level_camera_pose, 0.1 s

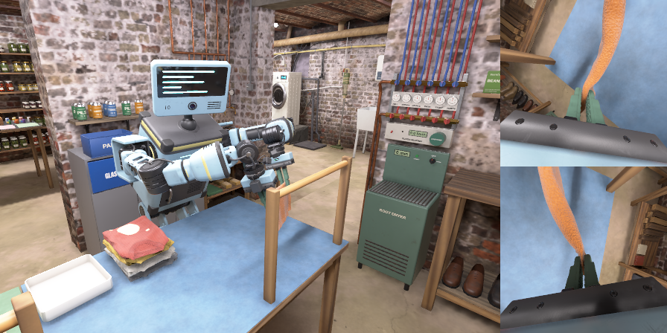R 68 447 906, 37 93 1, 88 -34 -34, 5. L 148 447 1110, 26 93 -26, -87 34 35, 10. Base. Camera 1478, 0 32 95, 100 -1 0
R517612477537593501588466466005 L537612527526593474413534535010 B500500500

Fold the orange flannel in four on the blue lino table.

R519619478537593502589466470000 L536619530527593475411534531007
